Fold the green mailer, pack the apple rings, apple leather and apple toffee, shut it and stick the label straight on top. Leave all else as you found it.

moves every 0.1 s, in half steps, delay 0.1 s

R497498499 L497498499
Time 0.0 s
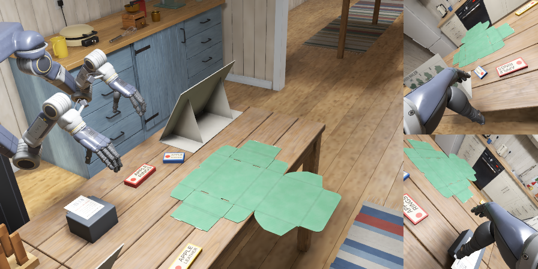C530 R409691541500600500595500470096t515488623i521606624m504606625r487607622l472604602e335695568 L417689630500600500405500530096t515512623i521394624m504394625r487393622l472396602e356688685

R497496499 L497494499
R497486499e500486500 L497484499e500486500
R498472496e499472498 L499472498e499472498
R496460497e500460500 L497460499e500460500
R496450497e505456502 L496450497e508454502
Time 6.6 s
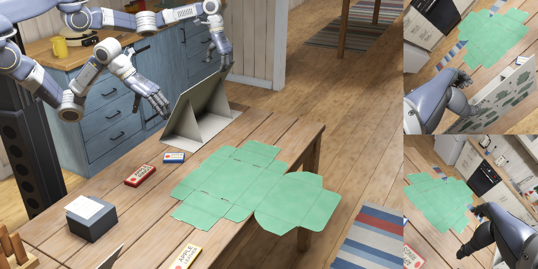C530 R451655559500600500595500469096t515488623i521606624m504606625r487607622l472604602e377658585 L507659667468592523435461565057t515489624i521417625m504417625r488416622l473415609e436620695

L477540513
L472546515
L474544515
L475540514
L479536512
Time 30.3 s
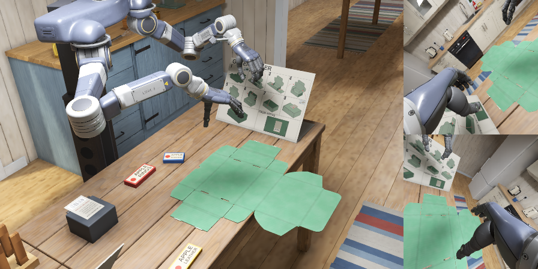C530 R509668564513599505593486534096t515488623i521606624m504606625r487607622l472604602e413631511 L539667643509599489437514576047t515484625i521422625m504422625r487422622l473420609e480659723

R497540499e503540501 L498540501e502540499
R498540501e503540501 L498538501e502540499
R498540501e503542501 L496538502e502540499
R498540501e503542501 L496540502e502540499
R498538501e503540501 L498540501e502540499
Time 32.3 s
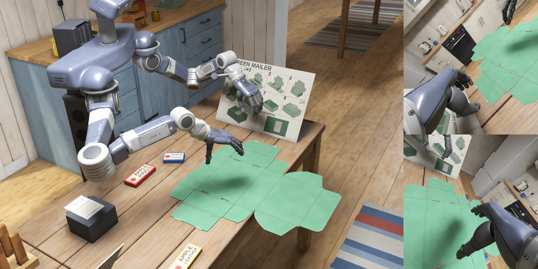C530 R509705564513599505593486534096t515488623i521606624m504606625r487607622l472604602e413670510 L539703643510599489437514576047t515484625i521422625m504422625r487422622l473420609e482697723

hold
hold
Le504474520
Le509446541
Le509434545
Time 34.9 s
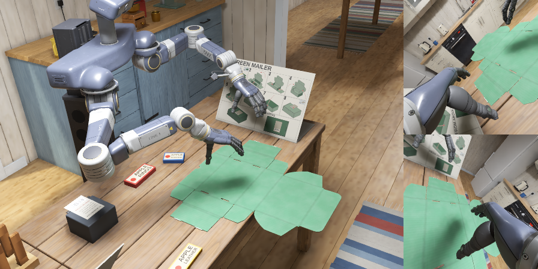C530 R509705564513599505593486534096t515488623i521606624m504606625r487607622l472604602e413670510 L539704643510599489437514576096t550514619i524385620m505382622r485383616l467393600e485650740

Lt514499495i501487492m500484492r499486491l498495495
Lt511499496i501487491m500487493r499488492l498496496
Lt512498494i501489491m500490494r499492494
Lt514497492i501491492m500493496r499495496
Lt514498492i501492492m500494497r500496497l499496496
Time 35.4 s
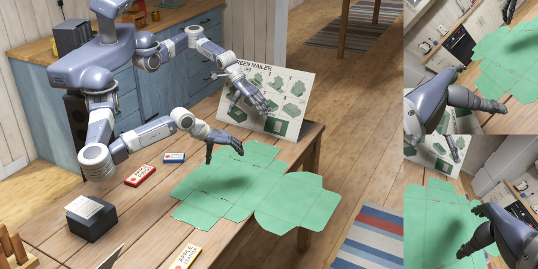C530 R509705564513599505593486534096t515488623i521606624m504606625r487607622l472604602e413670510 L539704643510599489437514576096t569512611i526366607m504361612r483364604l465387596e485650740

L498500501t510498494i501493492m500495497r500497498l499496496
L499500503t509497494m500495497r500497498l499496496
Lt512496491m500495496r500497498l499496496
Lt512496490m500496496r500497498l499496496
Lt511496490m500496496r500497498l499496496
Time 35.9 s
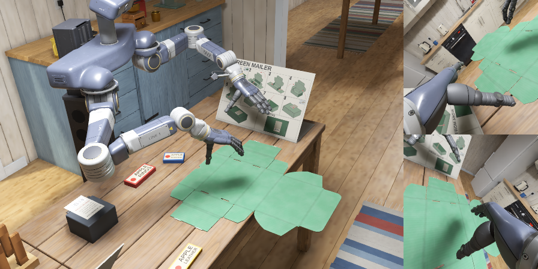C530 R509705564513599505593486534096t515488623i521606624m504606625r487607622l472604602e413670510 L540704643509599489437514576096t591507597i527356597m504351606r483358600l465385594e485650740

Lt511495488r500498498l498496496
R518506488499508498500t500505501i500495501m500495500r500495500l500497502 L473512497498506501500t511495487m500498499l498496496
R555520463501520493500 L432534489497514499500t509495488m500499499l498496496
R580530447500528488500t500505501i500494501m500495500r500495500l500497502e519518505 L406548483496520497500t507495490l499496496e477532520
R584534442500530488500t500506500i500495500m500495500r500495500l500496502e539522513 L397550479495522498500t507495489l499496495e473536517
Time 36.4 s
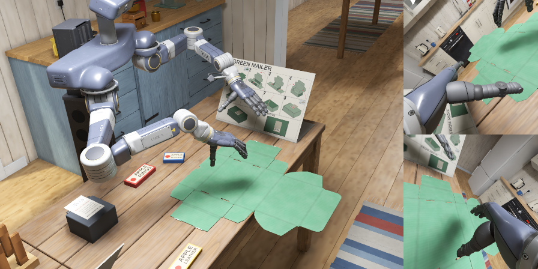C530 R517708559517599504595483524094t515493624i521601625m504602625r488602622l472602604e417672512 L530709642509599487442516580096t608499578i527356596m504347602r483355597l463380590e481655743

R586532441499530489500t500506500i500495500m500495500r500495500 L395552480495524498500t506495490m500499500l499496495e476542515
R586532441499530489500t500505500i500496500m500495500r500495500l500497501 L396554482495524498500t507494487l499498498e475552512
R588530440499530487500t500505500i500496500m500495500r500495500 L396552482495522498500t506493486e474554510
R586532441499530487500t500506500i500495500m500495500r500495500l501500500 L395552480495522498500t506493486l500500499
R586532441498530488500t500506500i500496500m500495500r500495500l501494503 L397552479495522498500t504493486l499498498
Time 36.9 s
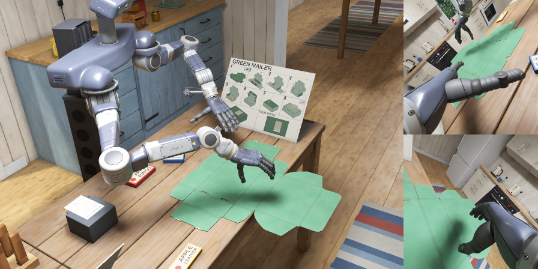C530 R541717542526596498596474497078t515501624i521593626m504594625r488594622l472597606e430680517 L502723636508598481461521590096t619489558i527356596m504346602r483355597l462377585e473670746

R586532441498532488500t500505500i500496500m500495500r500495500l500485504 L398552481495522498500t503494487
R589532442499532487500t500505500i500495500m500495500r500495500l500497501e566520546 L396552482496522500500t502495490
R589532442499530487500t500505500m500495500r500495500l500498501e572512552 L396552482497522499500l501501501
R566524454499524489500t500505500i500495500m500495500r500495500l500495500e558506543 L422538486497518499500
R530510479t500504500i500495500m500495500r500495500l500493501 L462516494
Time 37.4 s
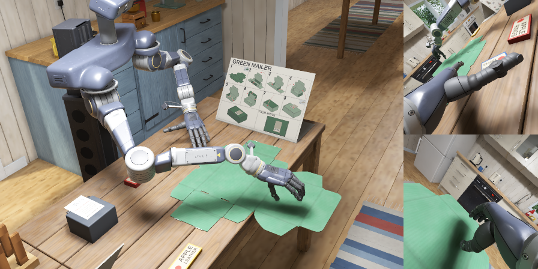C530 R565726526534593489589464472062t515509624i521586625m504586625r488586622l472590609e447684528 L474737631505597475480525595096t623481542i527356596m504346602r483355597l462376584e463686746

Rt500504500i500495500m500495500r500495500 L490504499500502500500
Rt500504500i500495500m500495500r500495500l500497500
Rt500504500i500495500m500495500r500495500
Rt500504500i500495500m500495500r500495500l500497500
Rt500504500i500495500m500495500r500495500l500497500
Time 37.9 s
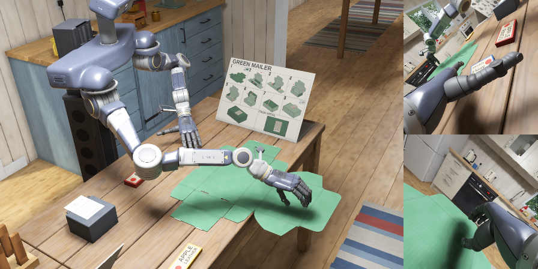C530 R567727524535593487587463469048t515515624i521578625m504578625r488578622l472581610e448684529 L472738630504597474482526595096t623481541i527356596m504346602r483355597l462377585e463686746

Rt500504500i500495500m500495500r500495500l500497500
Rt500504500i500495500m500495500r500495500l500497500
Rt500504500i500495500m500495500r500495500l500497500
Rt500504500i500495500m500495500r500495500l500497500
Rt500504500i500494500m500495500r500495500l500496500
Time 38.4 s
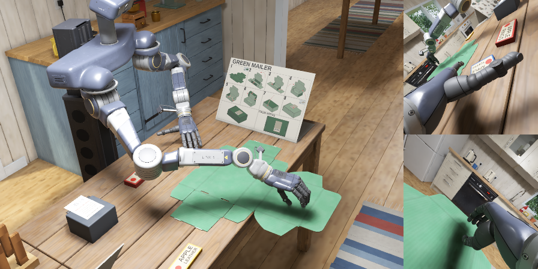C530 R567727524535593487587463469034t515521624i521570626m504570625r488570622l472576610e448684529 L472738630504597474482526595096t623481541i527356596m504346602r483355597l462377585e463686746

Rt500504500i500494500m500495500r500495500l500496500
Rt500504500i500494500m500495500r500495500l500496500
Rt500504500i500494500m500495500r500495500l500496500
Rt500504500i500494500m500495500r500495500l500495500
Rt500505500i500494500m500495500r500495500l500494500
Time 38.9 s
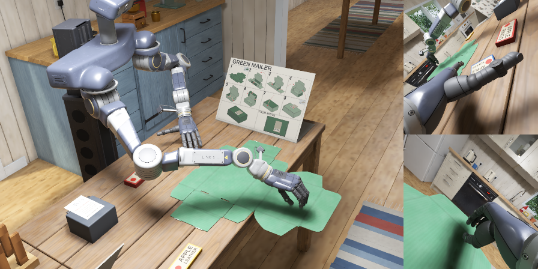C530 R567727524535593487587463469019t515527624i521560626m504562625r488562622l472570610e448684529 L472738631504597474482526595096t623481541i527356596m504346602r483355597l462377585e463686746

R498500501t500505500i500494500m500495500r500495500l500494500 L498500501
R498514501t500505500i500494500m500495500r500495500l501494500
R497532499t499505500i500495500m500495500r500495500l501494500 L501502502
R497540499t499505500i500496499m500495500r500495500l500494500 L501504502
R497536499t500505500m500495500r500496500l500494500 L500502500
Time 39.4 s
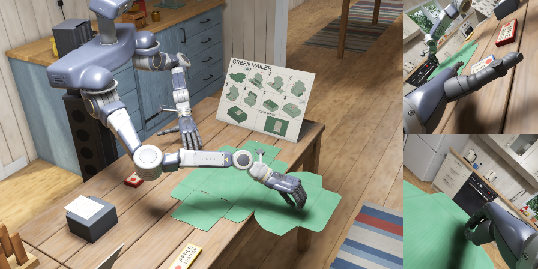C530 R567731524535593487587463469004t515535625i521552626m504554626r488554622l473560610e448687531 L472739631504597475482526595096t623481541i527356596m504346602r483355597l462377585e463686746

R496528502t500505500l500494499
R496524502t500505500
R496522502t500502499l500498500
R496524502t501513495i499493497m500497498
R496526502
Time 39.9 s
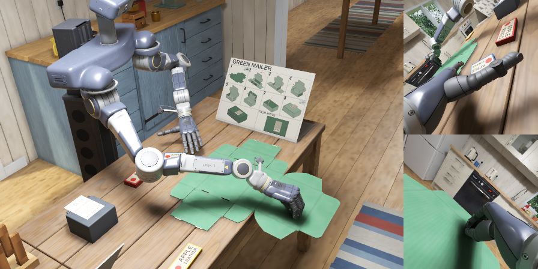C530 R567739524535593487587463469000t515540624i521551625m504550626r488551622l472553609e448690533 L473739631504597474482526595096t623481541i527356596m504346602r483355597l462377585e463686746

R496524502t501503499i500497499m500499499
R496514500 L517504489
R496506502 L542512472
Ri500497499 L557514459
L561514457
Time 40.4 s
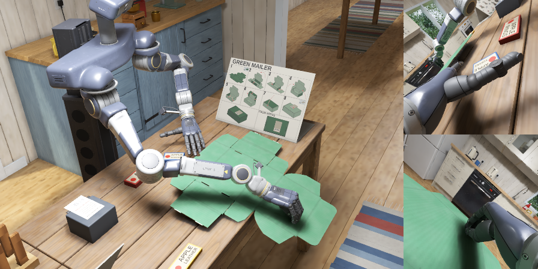C530 R566744524535593487587463469000t515541624i521551625m504550625r488551622l472553609e448692534 L479741627504597475482526595096t623481541i527356596m504346602r483355597l462377585e472687740

R498488501 L541508471
R497474499 L515502490
R497466499e501484490
R498468501e504482491
R498468501e502484492 L498500501
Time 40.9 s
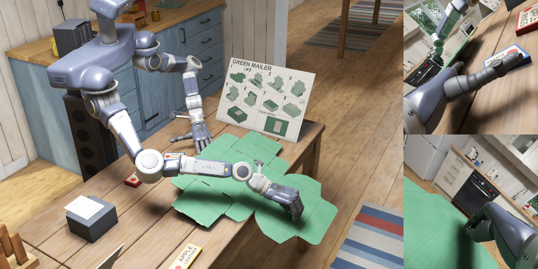C530 R567740524535593487587463469000t515541624i521551625m504550625r488551622l472553609e447690533 L486742621504597475482526595096t623481541i527356596m504346602r483355597l462377585e477687736

R496468502e501486490
R489462506
R482454512
R475446516
R468442520
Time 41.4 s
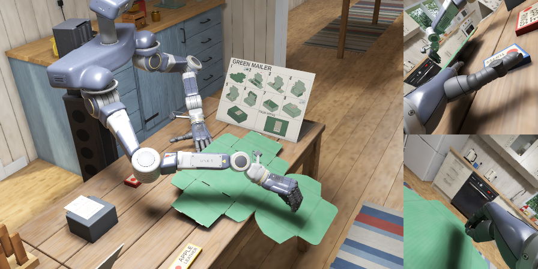C530 R564728526535593487587462469000t515541624i521551625m504550625r488551622l472553609e444687528 L486742621504597474482526595096t623481541i527356596m504346602r483355597l462377585e477687736

R475458516
R489482509
hold
hold
hold
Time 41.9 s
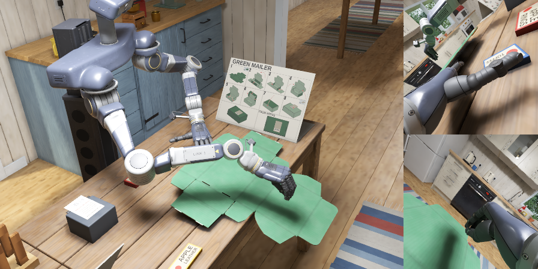C530 R560722529535593487587463469000t515541624i521551625m504550625r488551622l472553609e442687526 L486742621504597474482526595096t623481541i527356596m504346602r483355597l462377585e477687736

R477494529500482509500e490478482
R454492557499462519500
R443492566497454524500
R444492568498452526500
R446492568500452525500
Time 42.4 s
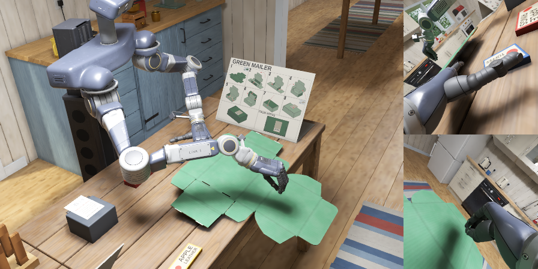C530 R551721540525597494597475494000t515541624i521551625m504550625r488551622l472553609e438679520 L486742621504597474482526595096t623481541i527356596m504346602r483355597l462377585e477687736

R446492568499452523500
R445494569499452523500
R444496568499452523500e508480498
R442502564499452519500e504492500
R441510558498450513500e498506501
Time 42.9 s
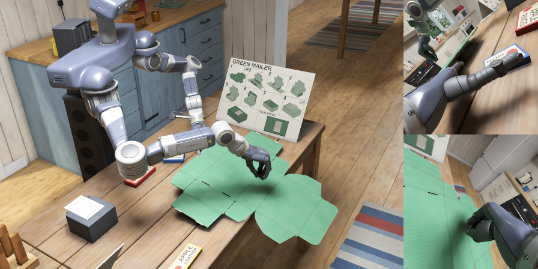C530 R538720557506600499594494533000t515541624i521551625m504550625r488551622l472553609e438674519 L486742621504597474482526595096t623481541i527356596m504346602r483355597l462377585e477687736

R439522550499450507500e491516500
R441530542502454504500
R456538529501466502500
R476542515500482500500
R489540506500492500500
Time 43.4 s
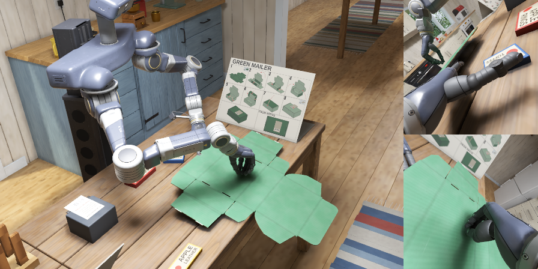C530 R523726570500600500573500569000t515541624i521551625m504550625r488551622l472553609e435679519 L486742621504597474482526595096t623481541i527356596m504346602r483355597l462377585e477687736

R496534502 Ll499500500
R497530499 Ll497500500
R497528499 Ll495500499
R496534497t501510497i499496499m500498500 Ll494499498
R498536496t503524490i499488495m500494497 Lr499499499l496498496
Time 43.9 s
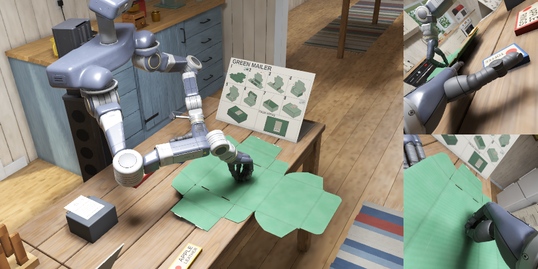C530 R522733571501600500570499571000t515540624i521549625m504549625r488551622l472553609e434683520 L486743622504597475482525595096t623481541i527356596m504346602r483356598l459378586e477687736

R498530496t506535481i498481490m501491495e502506504 Ll499497495
R496526497t506535480i497480490 Ll503496495
Rt506532481 Ll506495495
Lr499497497l508495494
L498494496499500498500r499496496l506495494
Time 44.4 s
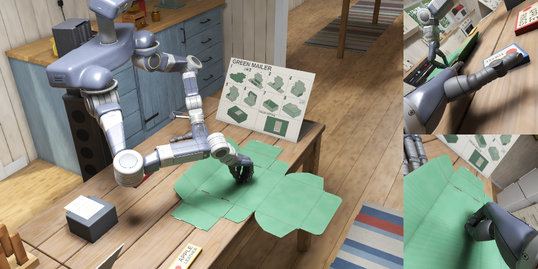C530 R522735571502600501570498571000t514546622i522548625m506549625r488551622l472553609e434684521 L486743622504597475482525595096t623481541i527356596m504346602r483356599l462379588e478687736

L490482494507502501500r498495494l501496495
L481466490517502502500r498496494l494497496
Ri497482490 L485458481520498503500r499496494l491498496
L493456474519496501500r500496494l491498496
Rt505524487i498486493m499493496 L502458471517496502500r502497495l491499496
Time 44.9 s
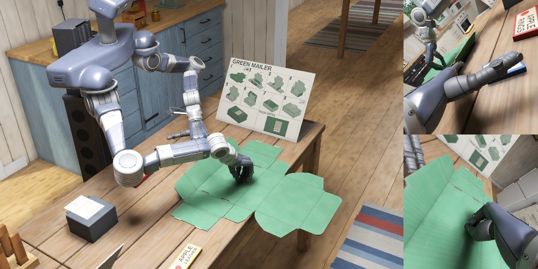C530 R522735571502600501570498571000t514546622i522548625m506549625r488551622l472553609e434684521 L483737620501599487481513597096t623481541i527356596m504346602r481354596l460378587e485687728

Rt503516492i499490496m498496498 L509460470517494502500r502498497l494498496
Rt502508496i500495498m498499499 L519466469517494502500r502501501l499497496
Rt501499499i501500500m499501501 L526470472517494502500r501503505l505495495
Rt500496500i500502501m500502501 L517482481510496501500r499504506l510494494
L507492492r496505506l510494494
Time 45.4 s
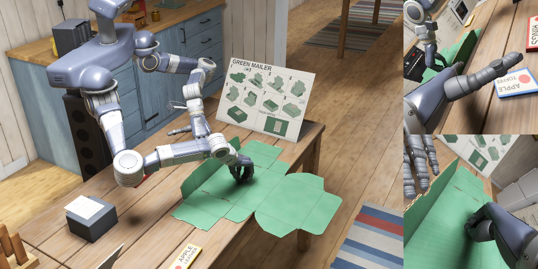C530 R523735571502600501570498571000t513543622i522548625m503549624r488551622l472553609e434684521 L486728613498600503476497597096t623481541i527356596m504346602r485355597l459378587e497682713

Ri501503501 Lr494504505l507495494
Lr491500500l500497496
Lr489495493l496501501
Rt503515494i499495498m500497500 L514500492508496502500r490496494l495502502
Rt505528486i498488493m501493497 L529494477516492505500r492496494l497503503
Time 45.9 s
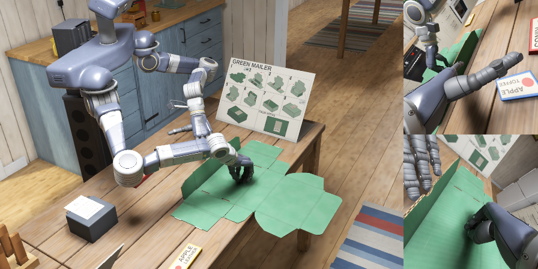C530 R522735570502600500570498571000t513541622i522547625m503550624r488551622l472553609e434684521 L486727612498600503477496597096t623481541i527356596m504346602r481359602l464374582e499681711

Rt506533482i498485491m501492496 L536494466523488505500r495496494l499502502
Ri499484491m501492496 L539500463529486507500r498495494
Rm502491496 L535508465528488510500r501495494e528466418
L532512471525492509500r505495494
Rt508528484 L523510480519496505500r507495494
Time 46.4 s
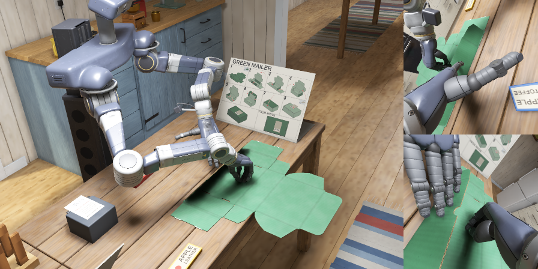C530 R522735571502600500570499571000t511548620i520545623m502549623r488551622l472553609e434684521 L494727605491597524470474592096t623481541i527356596m504346602r480357600l462376584e506673692

Rt509528484m503491496 Lm498499498r507495494
Rt507524487i500487494m503492497 L498506505500498500500m495495493r502495494
Rt505516491i500492496m502494498 L484498520489502497500m492496493r497498497
Rt504509496i502497499m500497500 L475474530484504495500m489496493r495500500
Rt502500499i502501501m500499501 L474446532481506495500m490499497
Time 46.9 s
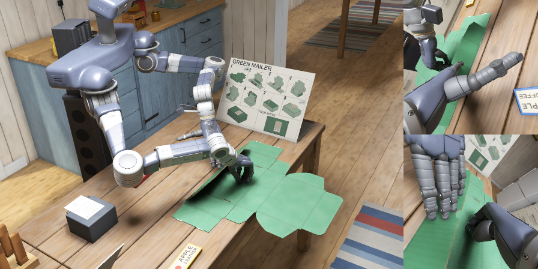C530 R522735570502600500570498571000t512548621i522545623m503550624r488551622l472553609e434684520 L493725605493598520470479593096t623481541i527356596m503345599r485352594l462377584e505674698

Rt501495501i501506502m499501502 L480430534486504496500m495501501r497499499e493480554
Rm499502502 L487424535492504498500m504502504e496468543
Rt501497500 L494444526m508502505r500501501e499474530
Ri502506502 L498476513500500500500r501502502
Rm500503503 Lr501503503
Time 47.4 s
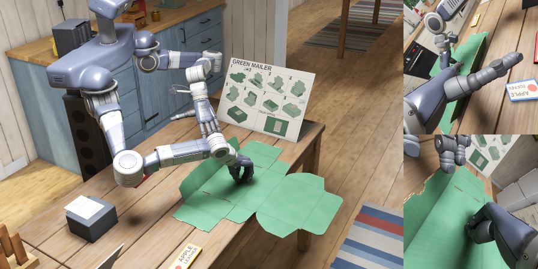C530 R522736570502600500570499571000t512543621i522545624m503549623r488551622l472553609e434684520 L490709613497599510473490596096t623481541i527356596m502345601r482353595l462377584e504669708

Lm501500500
Rt501498500i502507502m499503503 Lm501499498
hold
Rt500498500 Lm500497496
Rt500498501i503507502 L502502499m500496495
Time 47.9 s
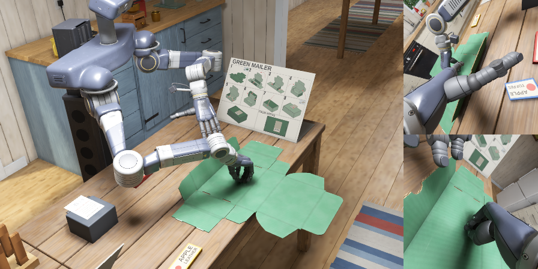C530 R523736570502600500570499571000t512542620i522544624m503549623r488551622l472553609e434684521 L490709613497599510473489596096t623481541i527356596m504348604r483355597l462377584e504669708

Rm499504503
Ri503508502 Lm500499498
hold
Rt500498500
R495512498t500497500i504509503m498504503 Lt495509518i497513514m500521516r504526520l505509511
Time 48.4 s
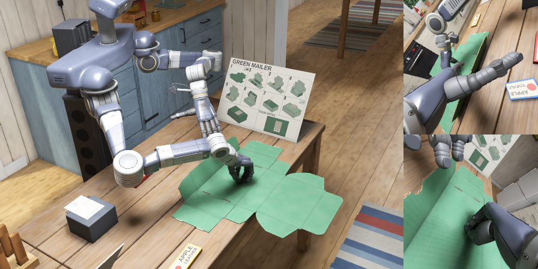C530 R522736570502600500570499571000t512542620i523544624m503549623r488551622l472553609e434684521 L490709613497599510473489596096t623481541i527356596m504346602r483355597l462377584e504669708

R499482494500502504500t499494501i503512504m499508504r500503500l500503500 Lt478522546i494534526m500547522r505537524l509518517
R506450485501506502500t499489502i504516505m499512504r500507500l500505500 Lt452528563m500543518l508514513
R512436468504516498500t500489502i501513502m499512502r499510500l500508500e496466484 Lt424522558r501515506
R509444450505528497500t502492502i499509500m500509501r500508500e480474481 Lt419509536i500510505l502504503
R505456431509538495500t502497501i498507499m501504499r500505500l500507500e464488481 Li500505502
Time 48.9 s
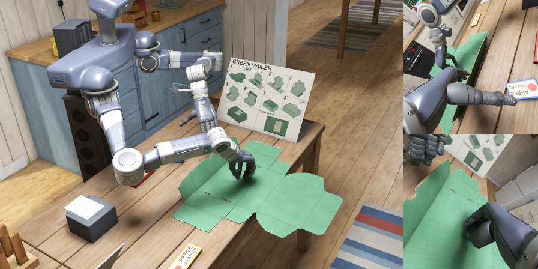C530 R524726565501600501576498565015t511531622i525559628m501563628r487559622l472560609e432679517 L490709612497599510473489596096t559514615i521390622m504393625r487392621l471392600e504669707

R504464420511544494500t502500501i499506500l500504500
R504470416511548494500i498501499m501499499 Lt489499500
R506472416511548494500t501501501m501499499
R509476417510546492500e467496491
R513480420509546491500t501501500i499499499m501499499e474496494
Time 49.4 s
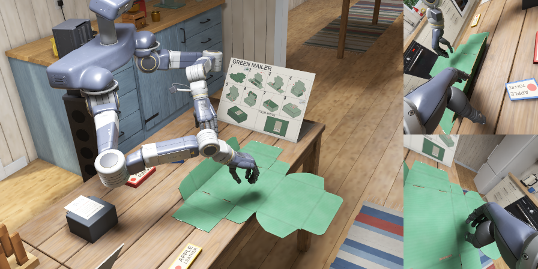C530 R526717543509599509596489527019t513530624i523563626m503564626r487562622l472564609e420678514 L490709612497599510473489596096t516512623i521397625m504394625r487393621l472395602e504669708

R517488420508546489500t501501500e480502497
R523494418504546486500e488506500 L500498496500498500500
R529500420503544485500t501501501i499499500m501499500e497512504 L503498473497486499500
R534506422502544483500e504518507 L509496450496474497500
R537510422501544481500m500499500 L507498439496470497500
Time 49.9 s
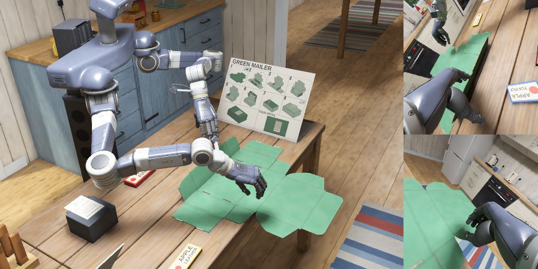C530 R533715520525597508596477484017t515531624i521562626m504563625r487562622l472564609e417680514 L491709608496600509466490594096t515512623i521397625m504394625r487393621l472395602e506668701

R538510424501544481500 L509496438496468497500
R538508424501546481500 L510496440495468496500
R539510426499546482500 L508496441494468497500
R539510426499546482500 L508496441494470497500e501490428
R536508432499542482500 L508496448496472497500
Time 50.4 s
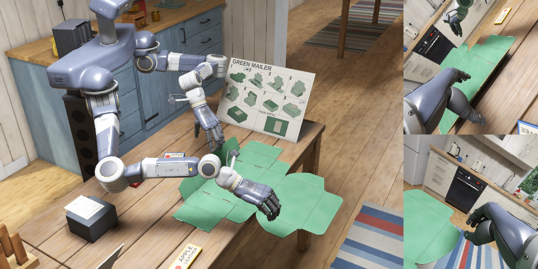C530 R544718498541591495576462447015t515532625i521562626m504562625r487562622l472564609e425689520 L494708591496600504440494579096t515512623i521397625m504394625r487393621l472395602e508667681

R522504461499524489500 L504496470497484499500
R507502492498508496500
L497498504499500498500
R498496505
hold
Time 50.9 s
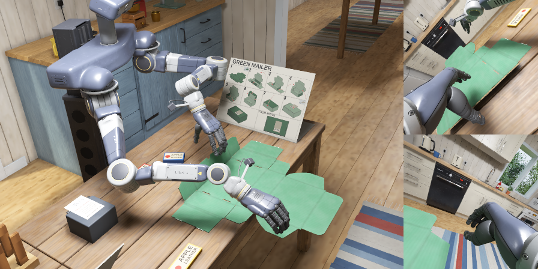C530 R548719490546588488564458436015t515532625i521562626m504562625r487562622l472564609e429691523 L495707585497600502432496573096t515512623i521397625m504394625r487393621l472395602e507666676

hold
hold
hold
L498498505
hold
hold
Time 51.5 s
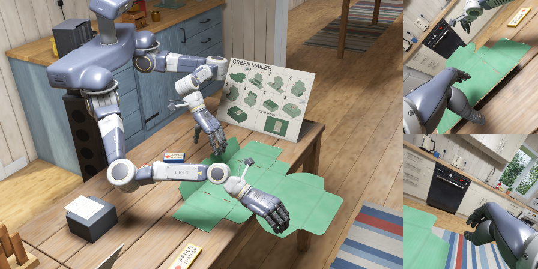C530 R548719490546588488564458436015t515532625i521562626m504562625r487562622l472564609e429691523 L495707585497600502432496573096t515512623i521397625m504394625r487393621l472395602e507666676

R499498503
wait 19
Rt502498500i500499500m500499500r500499500l500499500
Rt514481500i500485495m501486493r501486494l503487497
Rt512466499i500485494r501486494
Rt512468499i499487494m501486492r501486493l504488496
